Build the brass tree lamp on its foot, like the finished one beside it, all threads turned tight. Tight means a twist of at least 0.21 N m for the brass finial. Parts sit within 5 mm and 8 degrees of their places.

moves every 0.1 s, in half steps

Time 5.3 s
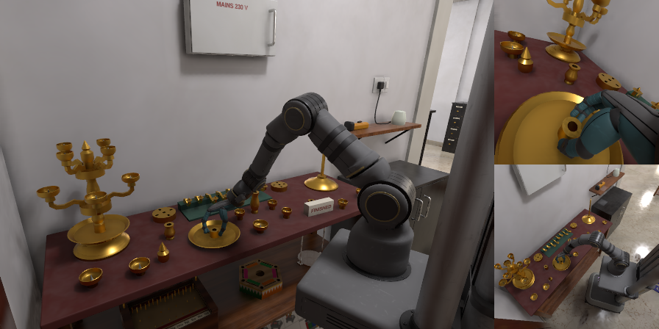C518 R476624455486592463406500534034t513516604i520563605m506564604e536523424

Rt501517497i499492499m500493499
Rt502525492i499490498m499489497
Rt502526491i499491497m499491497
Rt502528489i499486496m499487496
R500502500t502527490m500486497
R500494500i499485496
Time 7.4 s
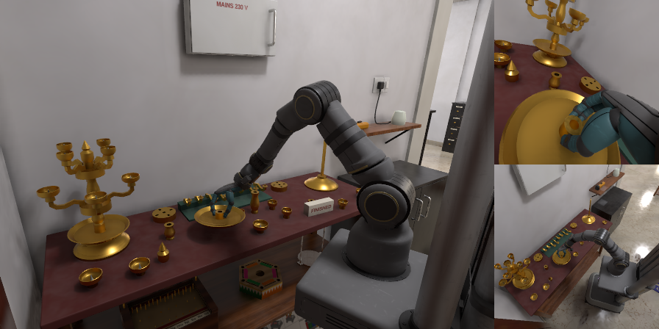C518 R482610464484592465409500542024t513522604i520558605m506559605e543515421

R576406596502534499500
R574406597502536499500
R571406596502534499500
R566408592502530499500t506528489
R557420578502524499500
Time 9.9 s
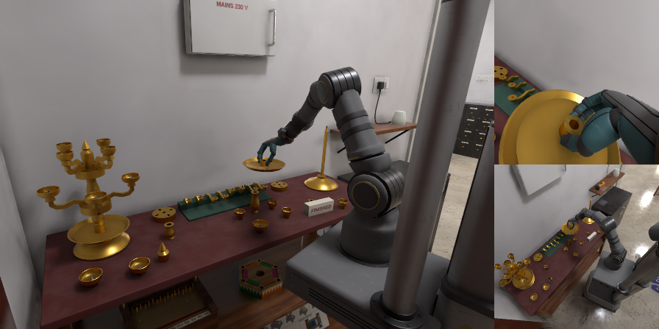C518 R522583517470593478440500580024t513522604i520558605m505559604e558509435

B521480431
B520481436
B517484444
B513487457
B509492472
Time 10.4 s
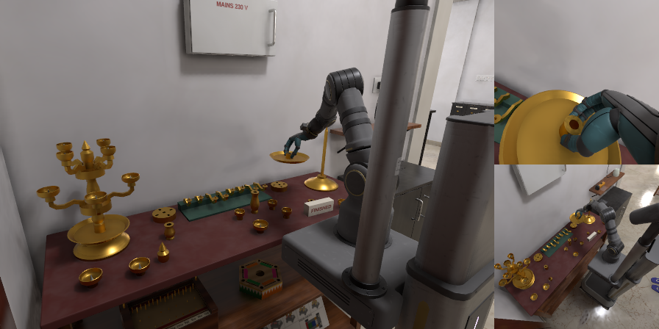C518 R548583541466593485457500590024t513522604i520558605m505559604e568509454

hold
hold
hold
hold
hold
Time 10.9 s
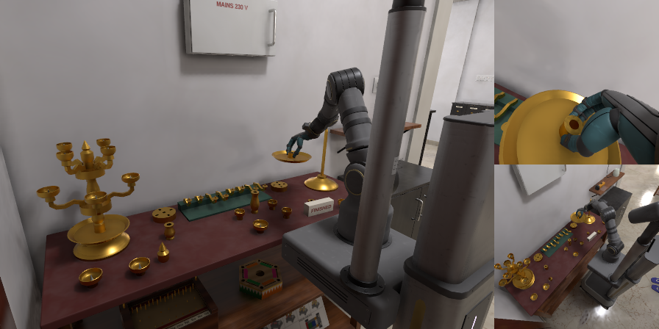C518 R550583542466593485458500591024t513522604i520558605m505559604e569509455

R513478506
R525456512500504500500
R543424521500512500500
R555398523500522500500
R561378523501534497500
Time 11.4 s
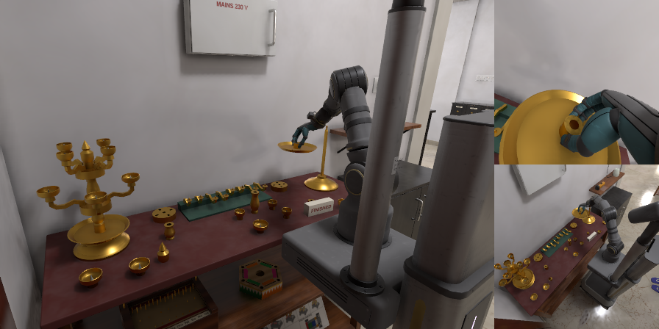C518 R556571545465593488466500594024t513522604i520558605m505559604e571507454

R563370523501540497500
R567376528501540497500
R576388537502534499500
R592418551502526499500
R603446564501520497500
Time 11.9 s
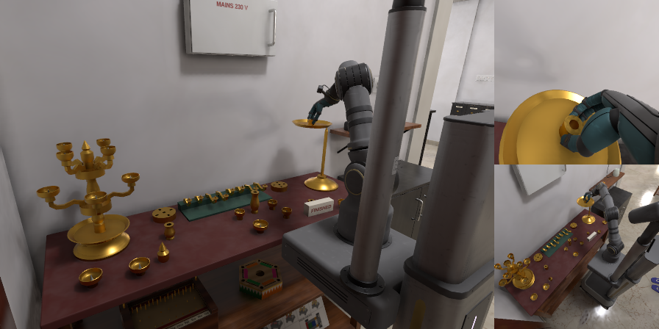C518 R572549553465594497490499600024t513522604i520558605m505559604e573506452

R605478570499516498500
R600498567499512498500t504527489i498486496
R575512552502508499500
R550514534
R525510517
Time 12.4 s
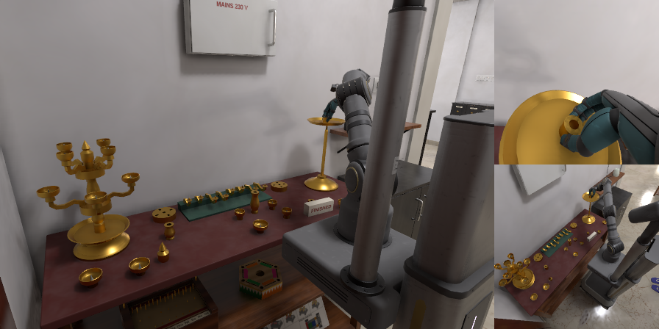C518 R589550565465594500497499600024t513522604i520558605m505559604e579516466

R510502505
hold
hold
hold
hold
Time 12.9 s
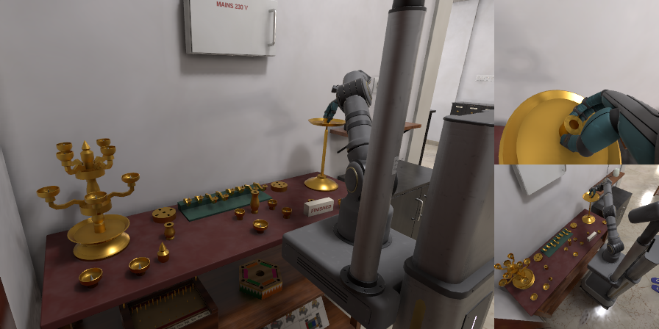C518 R590550565466594500497499600024t513522604i520558605m505559604e580516467

hold
hold
hold
R502506499
R502518499501500502500
R503530501
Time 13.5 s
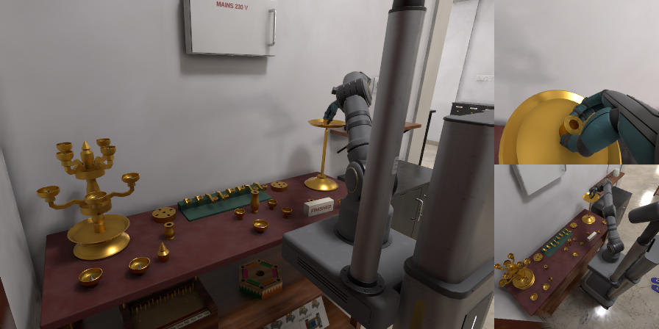C518 R590552565465594500497499600024t513522604i520558605m505559604e580516467

R502534499
R502538499e490502501
R499544498502500499500e488502502
R499566498
R499590498
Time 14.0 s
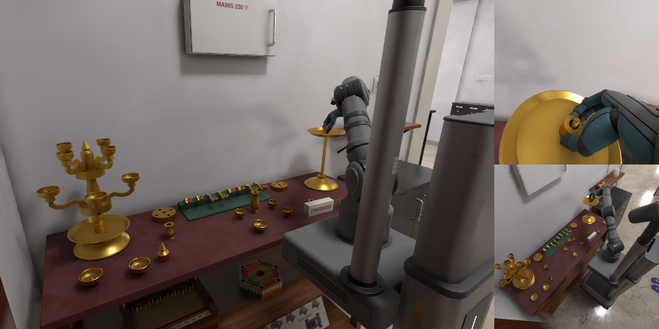C518 R590564566465594501497498600024t513522604i520558605m505559604e578517467

R501608497
R499616498
R501618497
R499618498
R499620498
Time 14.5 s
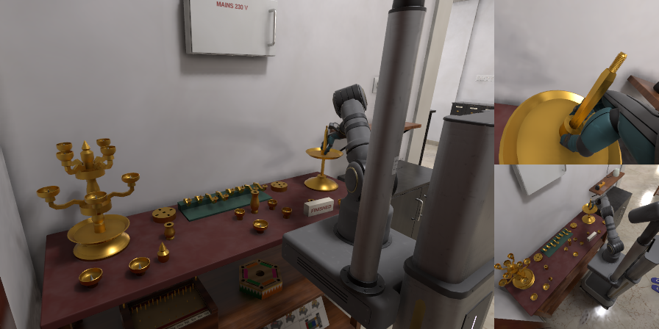C518 R590589566465594501497498600024t513522604i520558605m505559604e579521471

R499616498
R501602497e506538530
R501584497
R499562498
R499542498
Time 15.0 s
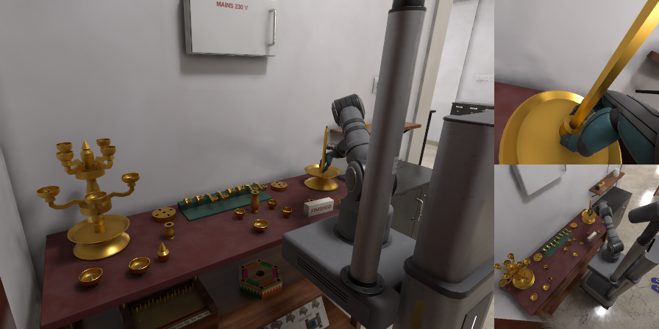C518 R590609566465594501497498600024t513522604i520558605m505559604e580528477

R499522498
hold
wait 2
R499498498t502514496i499493498m500492497
Rt500499500i500499500m500499500
Ri500501500m500501500
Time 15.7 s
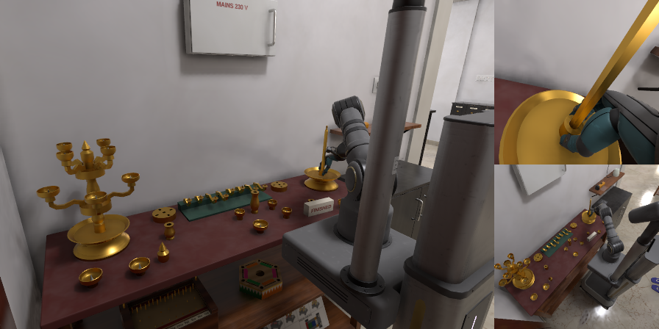C518 R590611566465594501497498600026t513520604i520559605m505560604e581530478

Rt500498500i500501500m500502500
Rt500499500i500502500m500502500
Rt500498500i500502500m500502500
Rt500495500i500505500m500505500
Ri500504500m500505500
Ri500501500m500503500
Rm500500501
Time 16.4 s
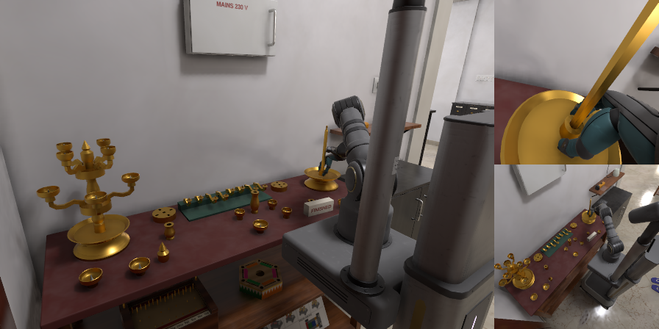C518 R590611565465594501497498600038t513515604i520564605m505566605e581530478

R502492499t500497501i500502500m500500501
R504480501
R508468499t500498500
R509466501t500499500
R508472499
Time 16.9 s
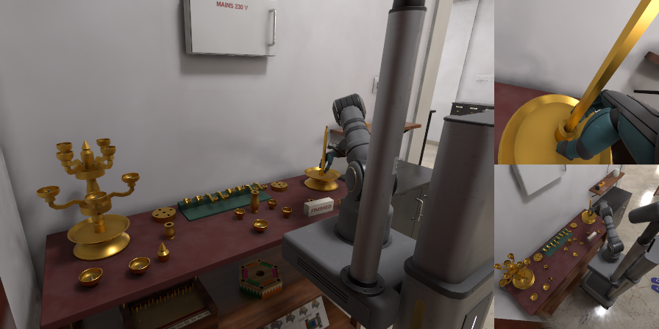C518 R592607565465594501497498600041t513512605i520567605m505566605e581528477

R504482501
hold
hold
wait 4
R501502502
hold
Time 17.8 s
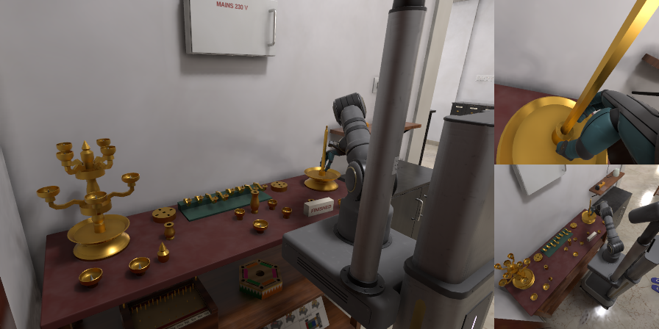C518 R592605566465594501497498600042t513512605i520567605m505566605e581527476

hold
hold
hold
R521494495500494500500t500497500i500503500m501503500
R543492485498488501500
R556490453498476501500
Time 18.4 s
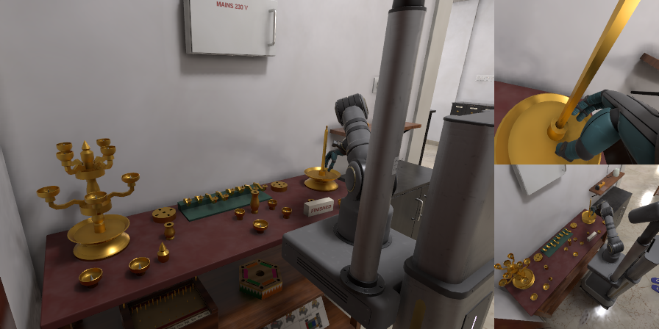C518 R596605564465594499493498600046t513510605i520569605m506569605e583528477

R544492419499466503500
R498492397499458503500
R449490391499456503500
R409488396499454503500e470446455
R388488403499454503500
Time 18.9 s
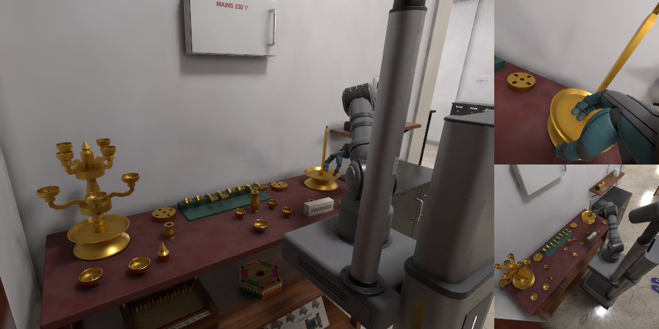C518 R591603543465593489464498593047t513509605i520569605m506569605e585519470

R379490409498452501500
R376490412498452501500
R373490415496452501500
R371490416496454501500
R372490418496454501500
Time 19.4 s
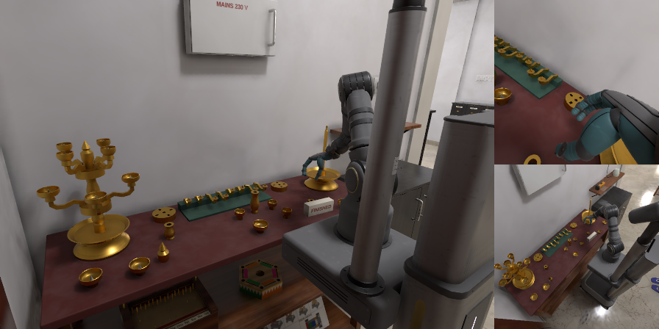C518 R567601526470593478438499578047t513509605i520569605m506569605e578511460

R371492420498456501500
R371492420498456501500
R371494422496460501500
R371494422496462501500
R370494424496464501500
